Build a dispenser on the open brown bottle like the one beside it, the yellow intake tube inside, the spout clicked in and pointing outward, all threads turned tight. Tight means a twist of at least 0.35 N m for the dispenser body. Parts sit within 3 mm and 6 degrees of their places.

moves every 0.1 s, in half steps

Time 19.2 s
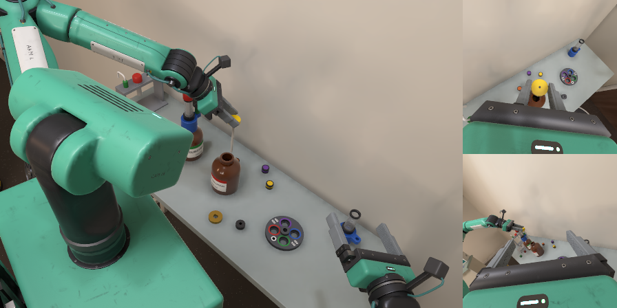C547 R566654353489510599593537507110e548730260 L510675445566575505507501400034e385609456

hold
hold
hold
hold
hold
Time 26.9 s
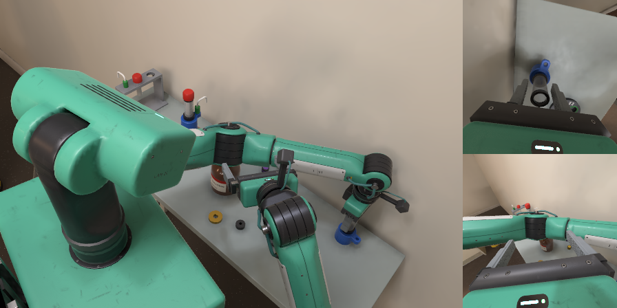C547 R517660393477536590597500524110e555719303 L592726398498600500431499427049e504677423

L497532500
L497524500
L497520500
L498510499
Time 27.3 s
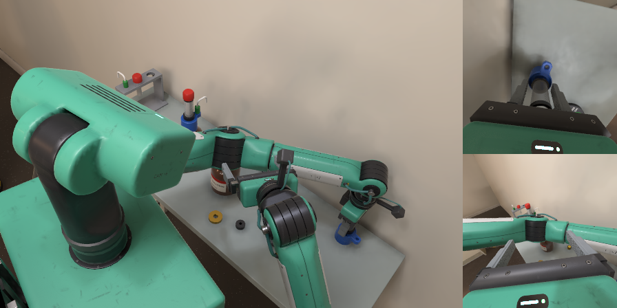C547 R517660393477536590597500524110e555719303 L592732398499600500431499427049e503680423

hold
hold
L498498499500498500460
L497498500500498500460
L497498500500500500460
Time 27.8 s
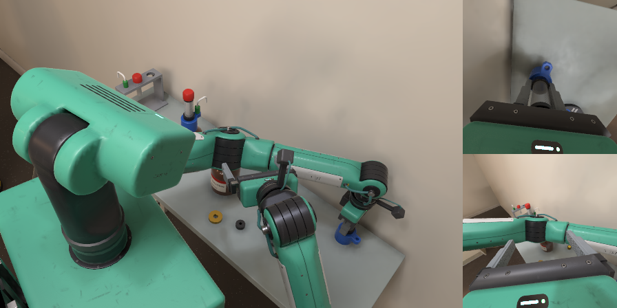C547 R517660393477536590597500524110e555719303 L592732398499600500432499427035e503680422

hold
hold
hold
L498484499
L498466499
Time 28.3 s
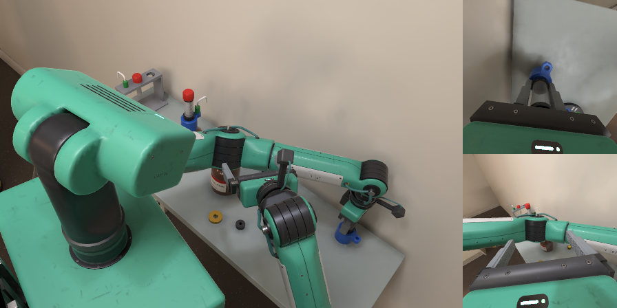C547 R517660393477536590597500524110e555719303 L592730398498600500432499427035e503680423

L498438499
L498416499
L498406499
L500408497
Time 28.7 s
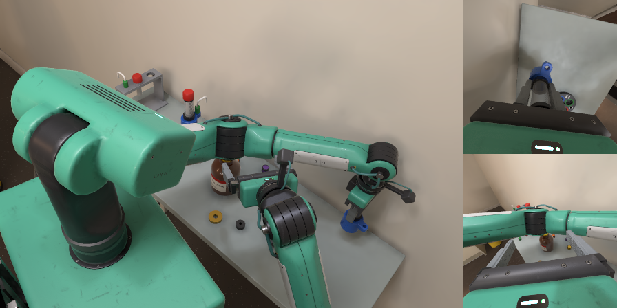C547 R517660393477536590597500524110e555719303 L592713398499600500431499427035e504672425

L500432497
L498456499
L498478499e505496494
hold
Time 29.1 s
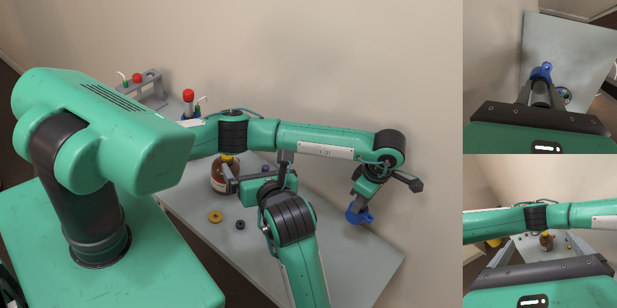C547 R517660393477536590597500524110e555719303 L593705398499600500431499427035e506668425

hold
hold
L485496507500506500500
R496500499 L472492514500512500500
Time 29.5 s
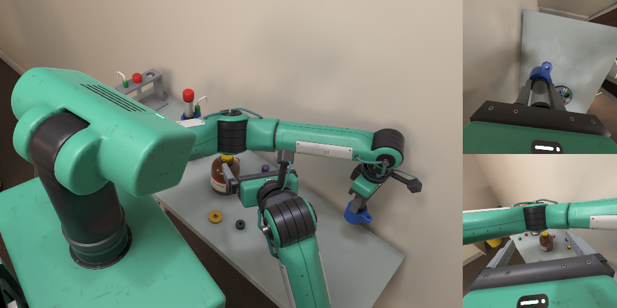C547 R517660393477536590597500524110e555719302 L591705399499600500429499429035e505668426

R494510505 L455486527500520500500
R492524514 L439482535500528500500e455486561
R489548529 L428480541500532500500e441468576
R483568540 L422480545498534499500e436464577
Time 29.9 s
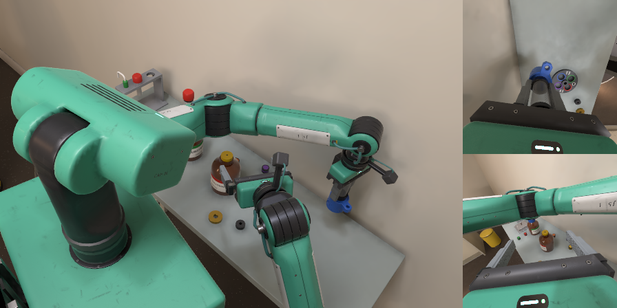C547 R516667397477536590597500525110e552722300 L578702407499600501416500445035e496666439

R482582544 L421480546497536500500
R484588548 L418480547499538502500e431472563
R488592551 L420480545500538500500e429466559
R488592551 L420480545500538500500
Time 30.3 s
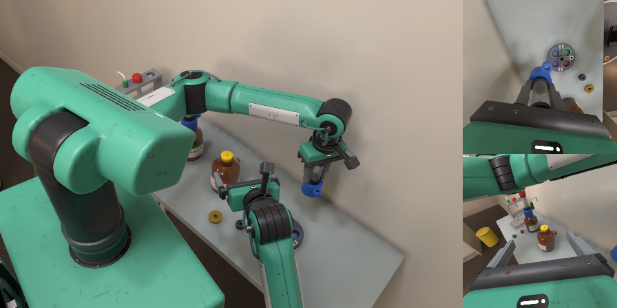C547 R513687408477536590597500525110e543729293 L562699417500600500405500470035e480659453

R489590549501502498500 L420480545499538502500
R490590547 L422482545499538502500
R494590548 L422482545500536500500
R497590548 L421484543500536500500
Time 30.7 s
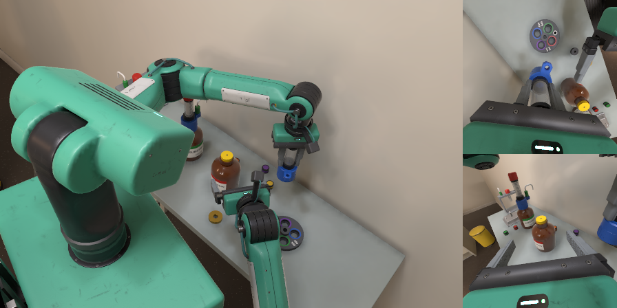C547 R511706419478536591597499524110e536733290 L545695427500600500400500497035e463657462

R496588549 L421484543502536501500
R495580554 L421486543502538501500
R494566555 L421484543500538500500
R490550557 L421486543499536502500
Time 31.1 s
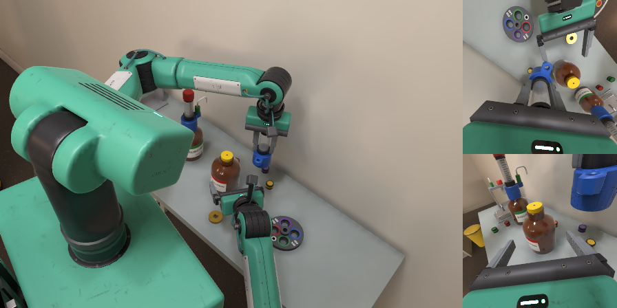C547 R510723431477536590597500524110e532734293 L528693437500600500403500525035e445655468

R486536559 L424486539499534502500
R485526561 L433488533502530501500
R488518551 L449490525502524501500
R491512536 L468494516500516500500
